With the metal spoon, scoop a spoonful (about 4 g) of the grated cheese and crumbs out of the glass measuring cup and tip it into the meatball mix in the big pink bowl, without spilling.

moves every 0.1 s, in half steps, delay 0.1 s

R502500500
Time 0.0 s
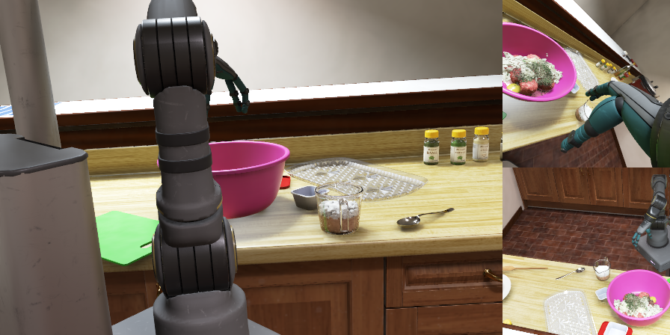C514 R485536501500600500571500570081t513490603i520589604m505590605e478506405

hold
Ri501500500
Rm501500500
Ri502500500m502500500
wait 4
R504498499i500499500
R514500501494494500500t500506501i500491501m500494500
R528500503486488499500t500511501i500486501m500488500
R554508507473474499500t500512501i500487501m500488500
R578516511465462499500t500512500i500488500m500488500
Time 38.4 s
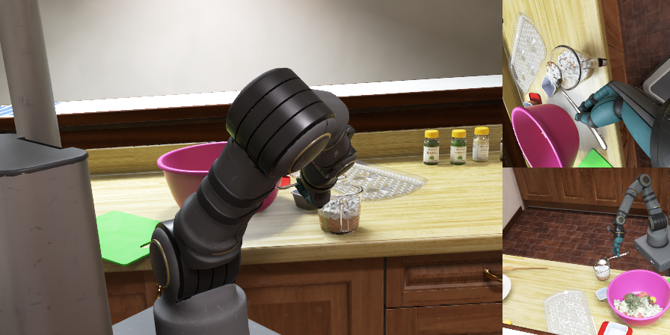C514 R521574496459504591531595510000t514533604i520543606m506540605e506522379

Rt498523489i497487494
Rt499524489i495493497m497489493
hold
hold
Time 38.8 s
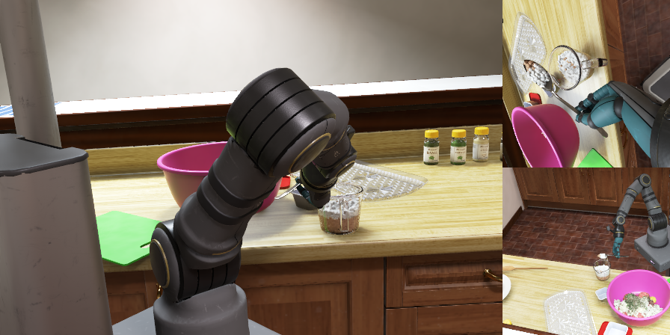C514 R521574496459504591531595510000t512532604i520542606m507542605e506522379

Rt501523489i497489495
hold
hold
Ri496491496
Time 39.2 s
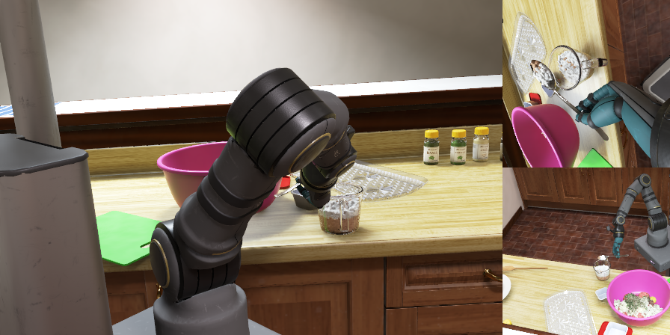C514 R521574496459504591531595510000t513532604i522541605m507542605e506522379

hold
hold
hold
hold
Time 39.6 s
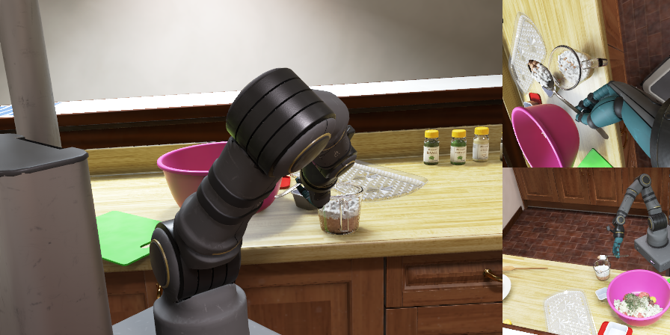C514 R521574496459504591531595510000t513532604i522542605m507542605e506522379

hold
R500496500500500502500t502524489m497488492
R498494501
R495486503499500504500
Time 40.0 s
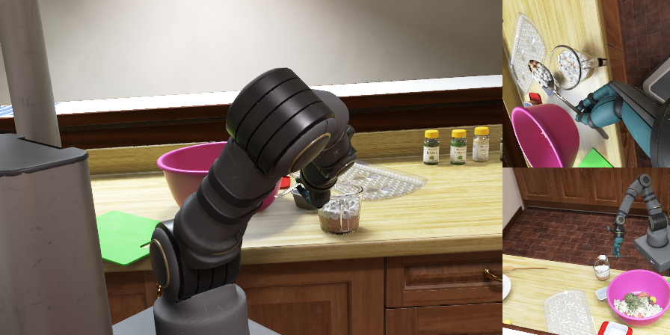C514 R521573496459504591530595510000t513532604i522542605m505542605e506522379

R492480506499500506500
R485470511498500508500i495490496m499489494
R480464515498500508500
R470460521498498510500
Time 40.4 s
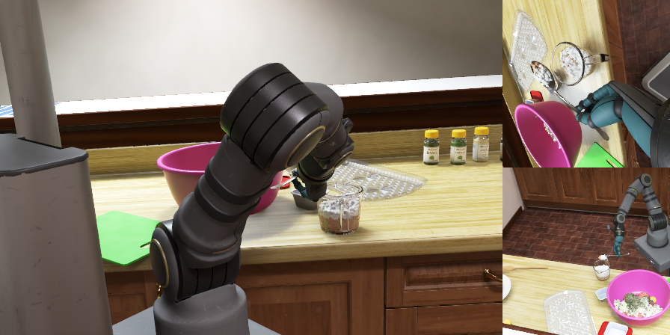C514 R518569498459503591527596508000t513533604i522542606m506542605e504521380

R462460528498498508500e492488515
R452462535498498508500
R442464541499498506500
R434466549
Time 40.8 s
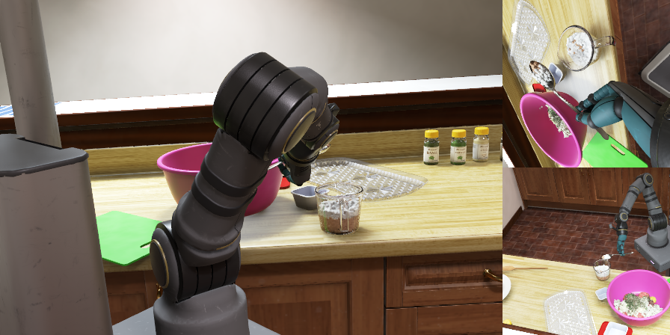C514 R510562503458503591522597507000t513533604i522542606m506542605e502517384

R426472556499496504500
R421478559t503523489i495489495m498488492
R418484562500496502500
R418488562e485474560
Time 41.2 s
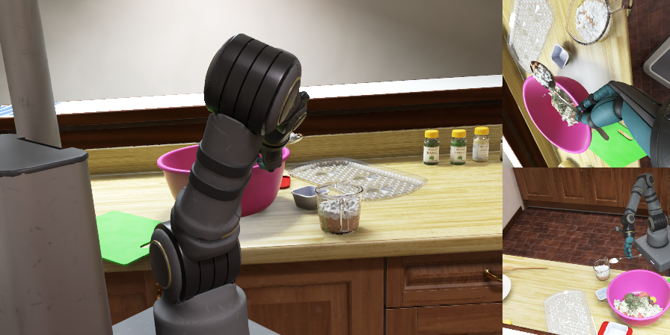C514 R496557514456503590520598507000t513533604i521542606m504542605e499512393

R416492563500496500500m500489494
R416494563
R416496563i495487494m500490494
R418498562501498502500
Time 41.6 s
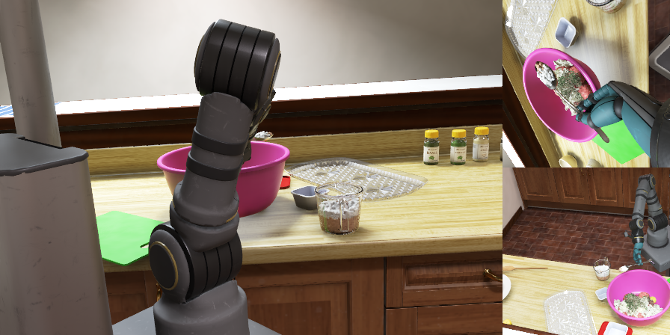C514 R481556525455503589520598507000t513533604i522542606m505542605e494508405

R419500560
R423500559499498504500t502523489i494490495m497488493
R428500556497500505500
R438500550493502511500
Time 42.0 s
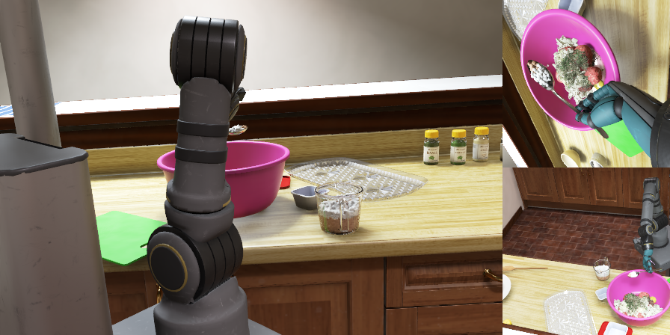C514 R467556536454503589518598506000t514533604i521543606m507542605e484505417

R446498544490502514500i495487494
R462496536488504522500
R474496529484504529500
R490496522480506538500e451514537
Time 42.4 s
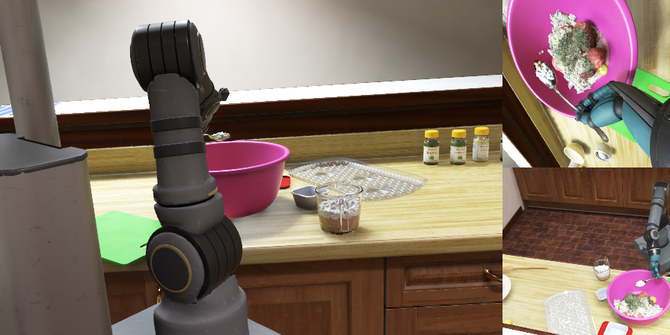C514 R458556543456504589506600498000t514532604i522542605m507542605e471506425

R500494516475506543500
R507494514474508545500
R509492513472508547500
R512494511474508547500
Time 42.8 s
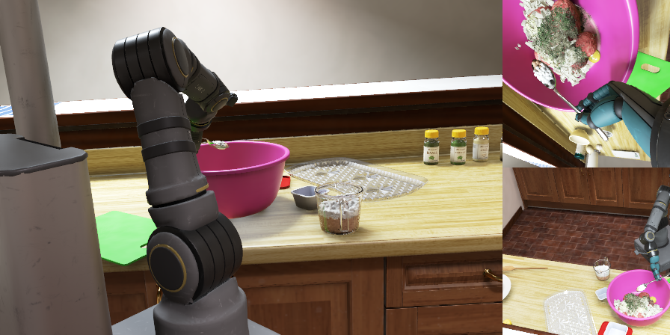C514 R458556546458507591479596483000t514532604i522542605m507542605e465509432

R513492514473508549500
R521492516473508549500
R527490517475508551500
R536490519477508552500
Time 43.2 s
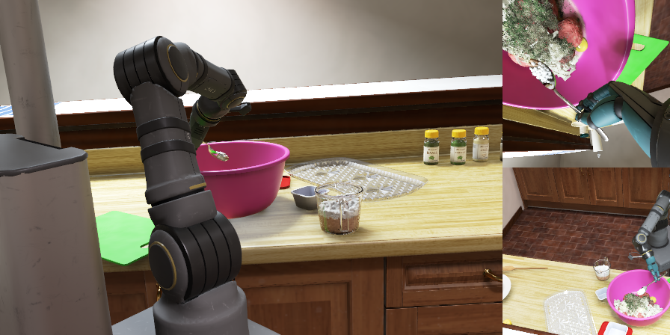C514 R461555549460510591450581469000t514532604i522542605m507542605e465513441

R542490521476510554500
R546488522476510554500
R546488524476510554500e525534556
R546488522479508552500
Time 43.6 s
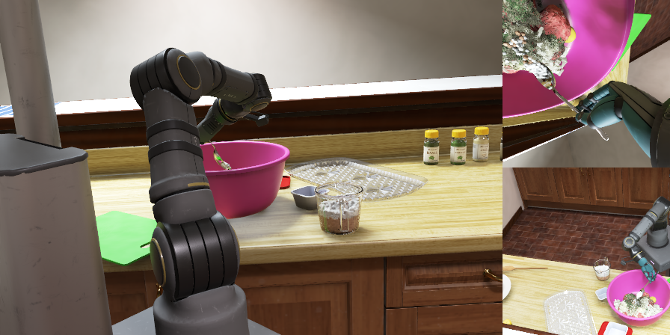C514 R468553553463512592425555463000t514532604i522542605m507542605e469518451

R544488521481508551500
R541490519482508545500
R533490515484508537500
R522492510489506526500
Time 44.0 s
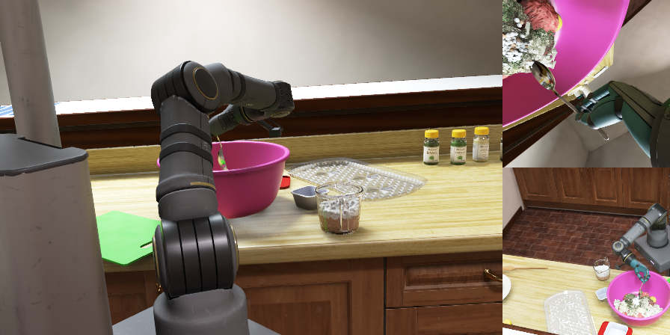C514 R475551557464512592412527462000t514532604i522542605m507542605e475523458

R515494506494504517500
hold
hold
R502500499
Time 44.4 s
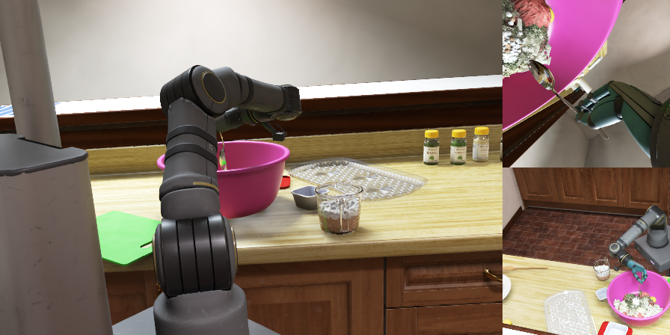C514 R477550558465512593409519463000t514532604i522541605m507542605e476524459

hold
hold
hold
hold
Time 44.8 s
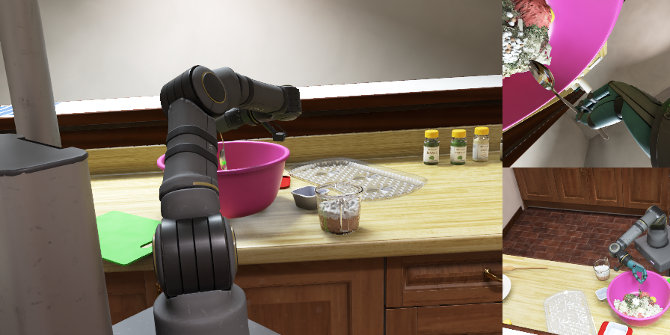C514 R477551558465512593409519463000t514532604i522541605m507542605e476524459

hold
Rt503524489m497489493
R503498497
hold
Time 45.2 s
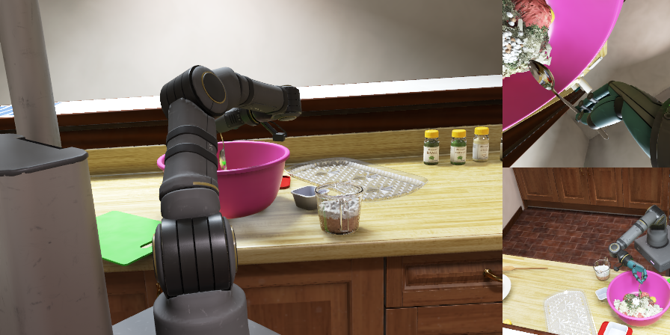C514 R477551558465512593409519463000t514532604i522541605m507542605e476524459

hold
hold
hold
hold
